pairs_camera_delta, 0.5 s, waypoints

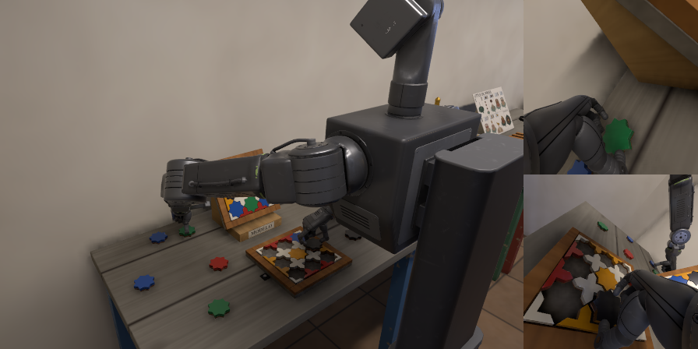R 160 219 1114, -2 92 40, -96 9 -25, 28, tips 13 12 91, 13 67 91, 6 38 53, -9 35 47, -18 35 43. L -256 184 1220, 0 91 42, 26 40 -88, 35, tips 12 -7 93, 12 -72 94, 6 -37 62, -8 -34 56, -18 -33 50. Base. Camera 695, 0 -91 -41

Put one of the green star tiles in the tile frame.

R: position x=+0 y=+9 z=+4 rotation rx=-0.1 ry=-0.3 rz=+0.1 grip=-15 thumb thumb_x=+0 thumb_y=+7 thumb_z=-1 index index_x=+1 index_y=-8 index_z=-2 middle middle_x=+0 middle_y=+0 middle_z=+0 ring ring_x=+0 ring_y=+0 ring_z=+0 little little_x=+1 little_y=-1 little_z=+1 | L: position x=+1 y=+13 z=+6 rotation rx=+0.1 ry=+0.4 rz=+0.3 grip=-1 thumb thumb_x=+0 thumb_y=+0 thumb_z=+0 index index_x=+0 index_y=+0 index_z=+0 middle middle_x=+0 middle_y=+0 middle_z=-1 ring ring_x=+0 ring_y=+0 ring_z=-1 little little_x=+0 little_y=+0 little_z=+0 | base forward=+1 left=+0 turn_left=+0.0
